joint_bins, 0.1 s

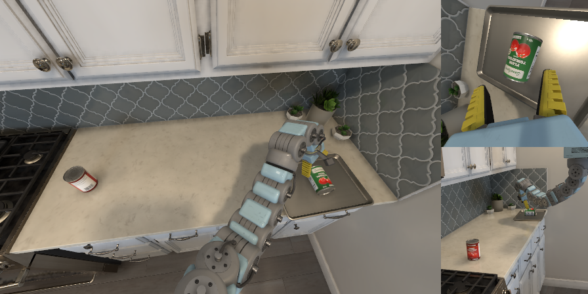R joints -21 20 16 16 -10 -37 100, 819 -118 112, 24 -44 -86, -89 25 -37, 92. Torso joints 290. Base. Head 30 52. Camera 285 38 719, 54 31 -79, 50 -86 0

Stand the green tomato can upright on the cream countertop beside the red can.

128 132 130 122 130 129 144 254 128 128 128 128 128 128
